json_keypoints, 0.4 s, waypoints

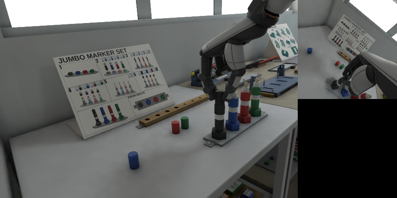R 457 175 989, 1 1 -100, 97 26 2, 13, tips 21 47 176, 33 82 178, 8 82 178, -15 61 79, -31 60 72. Base. Camera 60 553 1167, 87 -37 -32, -42 -90 -10
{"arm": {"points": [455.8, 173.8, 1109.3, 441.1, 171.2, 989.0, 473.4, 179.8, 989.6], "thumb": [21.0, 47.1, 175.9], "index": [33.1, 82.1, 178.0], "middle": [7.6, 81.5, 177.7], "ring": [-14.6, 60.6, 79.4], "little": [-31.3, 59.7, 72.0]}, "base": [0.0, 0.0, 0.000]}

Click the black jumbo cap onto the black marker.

{"arm": {"points": [454.0, 172.8, 1089.6, 445.4, 171.9, 969.5, 464.7, 177.0, 969.7], "thumb": [25.0, 82.1, 161.9], "index": [29.7, 63.2, 170.6], "middle": [7.4, 65.4, 169.7], "ring": [-14.2, 60.4, 79.2], "little": [-30.6, 59.6, 71.8]}, "base": [0.1, 0.1, 0.000]}
